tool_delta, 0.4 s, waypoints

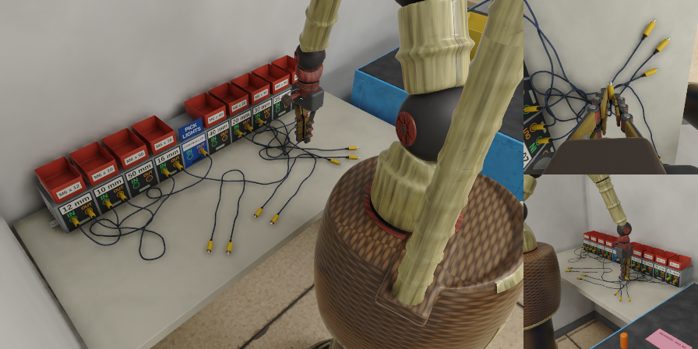R 124 809 1062, 0 100 0, 64 0 -77, 11. Base. Camera 883, -1 68 74, 100 2 0

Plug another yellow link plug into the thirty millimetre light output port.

R512426500501501402489 B500500500
